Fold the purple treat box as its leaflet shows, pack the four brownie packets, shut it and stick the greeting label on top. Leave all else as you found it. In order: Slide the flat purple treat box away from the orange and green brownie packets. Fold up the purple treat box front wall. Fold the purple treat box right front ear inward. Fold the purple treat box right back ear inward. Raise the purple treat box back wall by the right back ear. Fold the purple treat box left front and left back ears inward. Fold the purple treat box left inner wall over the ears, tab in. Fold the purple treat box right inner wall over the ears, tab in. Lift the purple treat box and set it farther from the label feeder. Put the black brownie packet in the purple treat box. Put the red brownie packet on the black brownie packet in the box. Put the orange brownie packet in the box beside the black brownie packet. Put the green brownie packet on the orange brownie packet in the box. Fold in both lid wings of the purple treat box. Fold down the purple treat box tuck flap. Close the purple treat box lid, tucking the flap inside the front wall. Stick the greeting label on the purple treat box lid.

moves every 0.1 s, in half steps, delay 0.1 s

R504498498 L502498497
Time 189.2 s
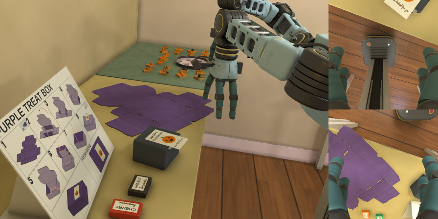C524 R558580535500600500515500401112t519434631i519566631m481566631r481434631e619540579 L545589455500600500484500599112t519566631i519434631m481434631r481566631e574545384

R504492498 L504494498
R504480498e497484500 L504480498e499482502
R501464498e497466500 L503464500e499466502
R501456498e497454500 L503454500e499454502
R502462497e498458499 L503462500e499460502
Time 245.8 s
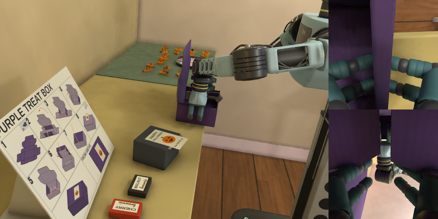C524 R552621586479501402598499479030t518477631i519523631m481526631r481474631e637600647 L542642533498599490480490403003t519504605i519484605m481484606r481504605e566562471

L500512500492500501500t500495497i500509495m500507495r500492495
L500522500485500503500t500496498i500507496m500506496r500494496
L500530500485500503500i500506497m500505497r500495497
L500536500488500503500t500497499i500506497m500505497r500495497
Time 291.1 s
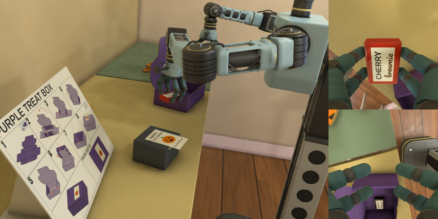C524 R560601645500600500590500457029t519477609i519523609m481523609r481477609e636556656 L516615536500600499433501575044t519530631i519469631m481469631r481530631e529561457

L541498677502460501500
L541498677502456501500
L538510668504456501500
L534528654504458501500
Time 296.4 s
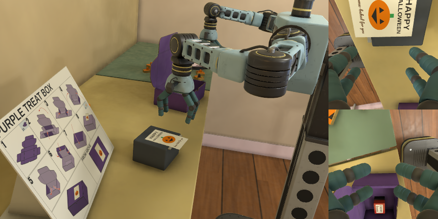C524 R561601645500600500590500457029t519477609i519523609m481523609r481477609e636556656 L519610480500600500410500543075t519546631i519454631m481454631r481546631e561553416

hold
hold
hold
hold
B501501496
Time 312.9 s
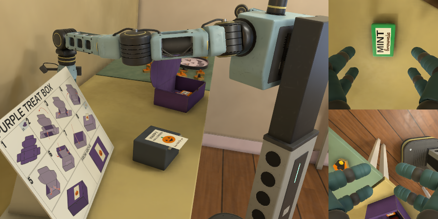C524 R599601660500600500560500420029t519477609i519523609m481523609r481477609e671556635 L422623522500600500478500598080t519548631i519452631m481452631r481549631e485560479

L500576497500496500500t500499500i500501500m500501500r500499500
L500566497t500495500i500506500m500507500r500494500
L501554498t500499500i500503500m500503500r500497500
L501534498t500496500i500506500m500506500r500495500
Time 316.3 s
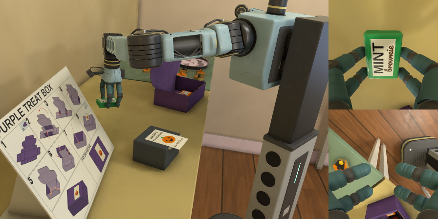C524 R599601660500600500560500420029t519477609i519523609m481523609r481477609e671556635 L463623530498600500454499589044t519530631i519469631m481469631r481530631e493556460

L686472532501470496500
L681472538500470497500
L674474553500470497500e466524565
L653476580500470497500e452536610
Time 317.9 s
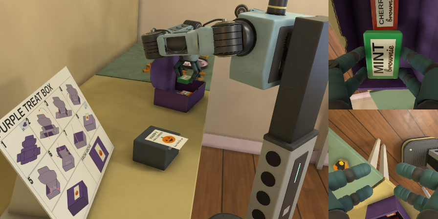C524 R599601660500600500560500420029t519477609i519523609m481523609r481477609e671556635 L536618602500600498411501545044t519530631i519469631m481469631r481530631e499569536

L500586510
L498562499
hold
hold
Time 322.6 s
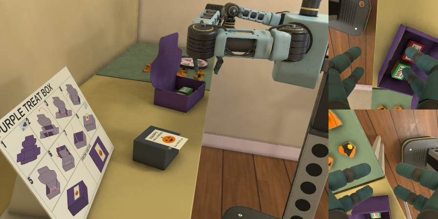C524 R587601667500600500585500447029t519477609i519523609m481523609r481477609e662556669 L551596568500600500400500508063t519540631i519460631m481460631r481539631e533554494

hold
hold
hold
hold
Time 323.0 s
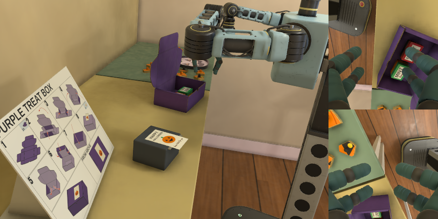C524 R587601666500600500585500447029t519477609i519523609m481523609r481477609e663556669 L550596568500600500400500508063t519540631i519460631m481460631r481539631e532554495

hold
hold
Rt500498502i500502502m500502502r500498502
Rt500484512i500517512m500517512r500483512
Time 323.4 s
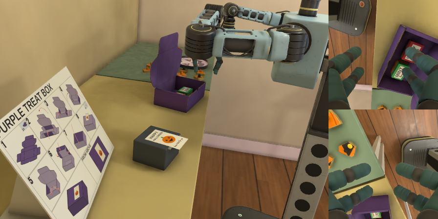C524 R587601667500600500585500447029t519477609i519523609m481523609r481477609e663556669 L551596568500600500400500508063t519540631i519460631m481460631r481539631e532554494

Rt500463516i500544516m500544516r500456516
Rt500446509i500562505m500562505r500438505
Rt500447494i500553495m500554495r500446495
Rt500466489
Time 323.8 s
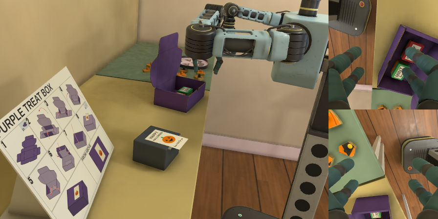C524 R587601667500600500585500447101t519442626i519559626m481559626r481441626e663556669 L551596568500600500400500508063t519540631i519460631m481460631r481539631e532554495

Ri500516490m500516490r500484490
Rt500494495
hold
R486492482500498500500t500512507i500487508m500489506r500511506 L482492491500506500500t500495500i500505500m500505500r500495500
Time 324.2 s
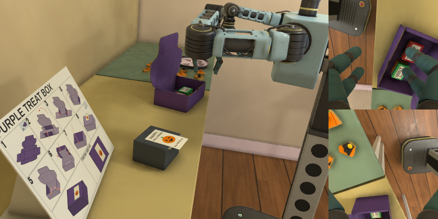C524 R587601667500600500585500447112t519408615i519592615m481593614r481407614e663556669 L551596568500600500400500508063t519540631i519460631m481460631r481539631e532554495

R456476453500496500500t500513509m500487508r500513508 L443478475500516500500
R424462422500492500500t500513508i500487508r500513508 L403464459500528500500t500495500i500505500m500505500
R402452402500490500500t500511507i500488507m500489506r500513508 L374458447500534500500t500495500i500505500m500505500r500495500
R393448393500488500500t500512507i500489507m500489507r500512508 L364454443500536500500t500499500i500501500m500501500r500499500
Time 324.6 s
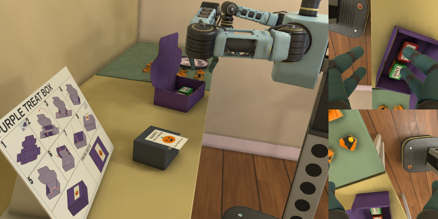C524 R582599662500600500586500448112t519419622i519581622m481583621r481417621e656557669 L544593566500600500401500515055t519535631i519464631m481464631r481535631e532553491

R393446393500488500500t500512507i500488507m500488508r500512508e364482479 L362454449500536500500t500496500i500506499m500506499r500494499e507470465
R394446396500488500500t500512505i500489506m500489507r500511506e368452470 L362456468500534500500t500498500i500503500m500503500r500497500e504464488
R394448399502490501500t500511502i500489503m500488504r500512503e374432462 L365462500500526503500t500497499i500505499m500505499r500495499e499460527
R386452412502490501500t500513501i500490502m500487503r500512502 L368472536500518503500t500499500i500501500m500501500r500499500
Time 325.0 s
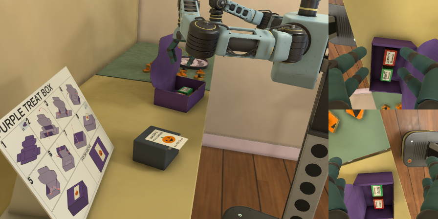C524 R564590645501600500589499454112t519434631i519568629m481571629r481431629e635556667 L522587558501600500406501534046t519531631i519469631m481469631r481531631e533549484

R371460437t500511500i500487501m500490501r500513501 L373480568
R358472467499496502500t500511500i500488500m500487500r500512500 L393488574r500501500
R349482491499498502500t500511500i500489500m500489500r500511500 L434494555
R371490505t500511500i500489500m500489500r500511500 L471496528500500503500m500499500
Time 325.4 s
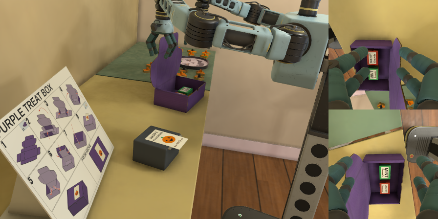C524 R544584634502600500591499458090t519449631i519554632m481557631r481445631e614548657 L501583565502600500409502541044t519530631i519470631m481470631r481530631e533545498

R417492506t500511500i500489500m500489500r500511500
Rt500511500i500489500m500489500r500511500 L503498500
Rt500510500i500489500m500489500r500511500
Rt500505500i500489500m500489500r500511500
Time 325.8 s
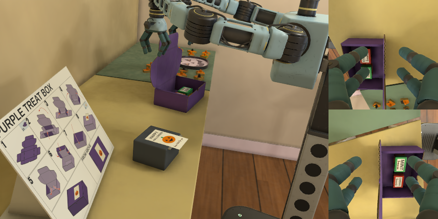C524 R527582634502600500591498458063t519462631i519542631m481543631r481458631e601544645 L497582569501600500409501542044t519530631i519470631m481469631r481530631e533544503

Ri500498500m500498500r500502500
Rt500507499i500492499m500492499r500508499
Rt500502500i500498500m500498500r500502500
R503508500t500505499i500491499m500491499r500509499 L502508497t500495500i500505500m500505500r500495500
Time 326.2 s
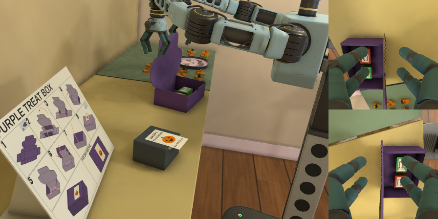C524 R527582635501600500591499458049t519469631i519534631m481535631r481466631e601544645 L497583569501600500409501542044t519530631i519470631m481469631r481531631e533544503

R503526500t500505500i500495500m500495500r500505500 L503524500
R504544501i500495500m500495500r500505500 L504544501t500495500r500495500
R503556502t500504500i500495500m500496500r500505500 L503554502t500495500i500505500m500505500r500495500
R503560502t500505500i500495500m500495500r500505500 L503560502t500495500i500505500r500495500
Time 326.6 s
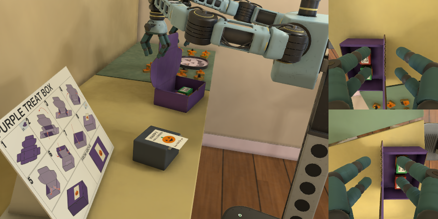C524 R527585635501600500591500458036t519475631i519527631m481528631r481473631e601546646 L497586569501600500409501542036t519526631i519474631m481473631r481526631e533545503

R502560501t500505500i500495500m500495500r500505500 L504560501t500495500m500504500r500495500
R503552500t500505500i500495500m500495500r500505500 L504552501t500495500i500504500m500504500r500495500
R504534498t500505500i500495500m500495500r500505500 L504534498t500495500i500504500m500504500r500495500
Rt500505500i500495500m500496500r500505500 Lt500495500i500504500m500504500r500495500
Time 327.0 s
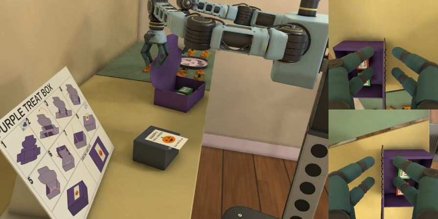C524 R527595635501600500591499458024t519481631i519521631m481523631r481479631e602550647 L497595570501600500409501541025t519520631i519479631m481478631r481521631e533549502

Rt500505500i500495500m500496500r500505500 Lt500495500i500504500m500504500r500495500
Rt500505500i500495500m500496500r500504500 Lt500495500i500504500m500504500r500495500
R503498500t500505500i500495500m500496500r500504500 Lt500495500i500504500m500504500r500495500
Rt500505500i500495500m500496500r500504500 Lt500495500i500504500m500504500r500495500
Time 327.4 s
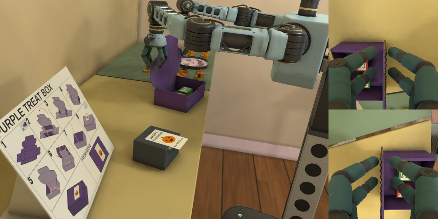C524 R527597635501600500591499458013t519487631i519516631m481518631r481484631e602551647 L497597570501600500409501541014t519513631i519483631m481482631r481515631e533550502

Rt500505500i500495500m500496500r500504500 Lt500495500i500504500m500504500r500495500
Rt500505500i500495500m500496500r500504500 Lt500495500i500504500m500504500r500495500
Rt500505500i500495500m500496500r500504500 Lt500495500i500502500m500499500r500495500
Rt500501500i500498500m500496500r500504500 L504498501i500498500r500495500
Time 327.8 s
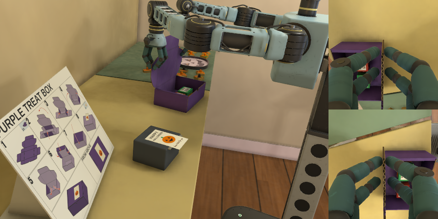C524 R527597635501600500591499458002t519493631i519510631m481514631r481488631e602551647 L497597570501600500409501541004t519508631i519488631m481487631r481510631e533550502

Rt500499499i500500499m500496500r500504500 Lt500498499i500502499m500503499r500498499
Ri500500499m500496500r500505500 Lt500493496i500512495m500512496r500490495
Rt500504499i500495498m500498499r500502499 Lt500488493i500520491m500520491r500483490
Rt500510497i500486495m500490495r500510495 Lt500487492i500521489m500520490r500481488
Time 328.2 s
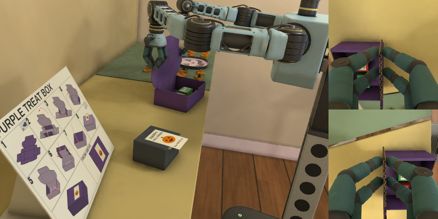C524 R527597635501600500591499458002t519492631i519510631m481510631r481493631e602551647 L497597570501600500409501541000t519505631i519489630m481489630r481506630e533550502

Rt500514494i500479490m500482491r500517490 Lt500488493i500520490m500518491r500482489
Rt500515492i500477488m500479489r500520489
Rr500518489
R504498498500508500500 L507498498500492500500
R508498496500518500500 L510498497500482500500
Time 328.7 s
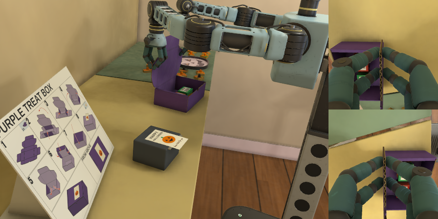C524 R527597635501600500591499458000t519495631i519508631m481509630r481495630e602551647 L497597570501600500409501541000t519504630i519490630m481491629r481505630e533550502

R512498494500532500500 L514498496500468500500
R516498492499542502500 L517498495500456500500
R517498488499552502500 L521498496500446500500
R518498486500560500500 L522498497500440500500
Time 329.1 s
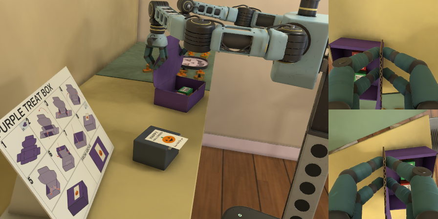C524 R528597635501600500584500446000t519495631i519508631m481509630r481495630e603552648 L499597569501600500404501528000t519504630i519491630m481491629r481505629e533551501

R518498484500566500500 L524498499500434500500
R519500479500570500500 L526498500500430500500
R516500477500576500500 L529498502500426500500
R515498474499580502500 L529498505500420500500
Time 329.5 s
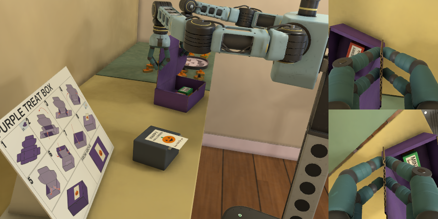C524 R531597633500600500562500421000t519495631i519508631m481508630r481495630e605552650 L502597569500600500400500495000t519504630i519491630m481491629r481504629e532551499

R516500470502582504500m500482490r500518490 L532498508502418504500
R518500468501584508500 L535498510505416507500
R518502464503582512500 L538500510507418511500
R520504462502580517500 L538502510511418511500
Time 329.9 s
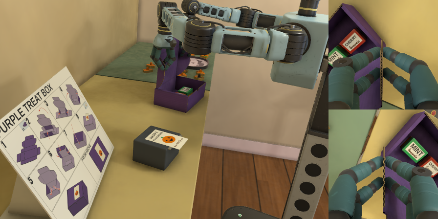C524 R533597629499600501522502402000t519495631i519508631m481508630r481494630e606553651 L506598570498600501412499453000t519504630i519491630m481491629r481505630e532552497

R520508462501576521500 L539506508514422514500
R520510462501574524500 L539508508518426516500
R523514465501566528500 L541510507520434520500
R524516466503556535500 L542514505523444526500
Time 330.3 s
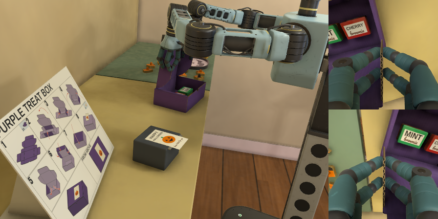C524 R535598624490599505479503402000t519495631i519508631m481508630r481494630e609555654 L512599571490599505440498420000t519504630i519491630m481492629r481505630e532553494

R532522469506540541500 L542520498526458531500
R535528472511526544500 L545526492527474537500
R540536475516514548500 L546532487525486543500e511564457
R540542475519506550500e548544523 L545538485524496547500e524616463
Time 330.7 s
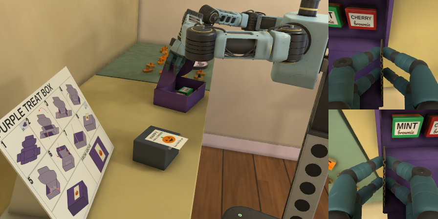C524 R539601620472595513453499412000t519495631i519508631m481508630r481494630e615558658 L517602571472595513464502407000t519504630i519491630m481492629r481505630e533555488

R537544478520500549500e551582512 L540538485523498546500e536644470
R532542482518498545500e551608500 L534538486521500545500e545638472
R526538487516498538500t500515492i500477487m500484492e547608492 L526532490519498538500e544608476
R520532490514500531500e541588487 L522526492514500531500e539580480
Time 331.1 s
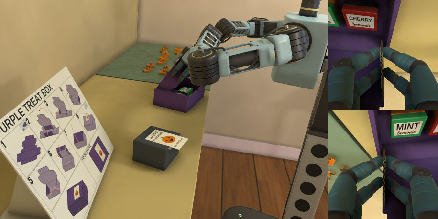C524 R545607617450583524452496412000t519495631i519508631m481507630r481494630e623568661 L523608569449583523465505406000t519504630i519491630m481492629r481506630e537573482

R513522493511500521500e529558489 L515516494510500520500e527550488
R507512495506500512500 L508508496
R502506497
hold
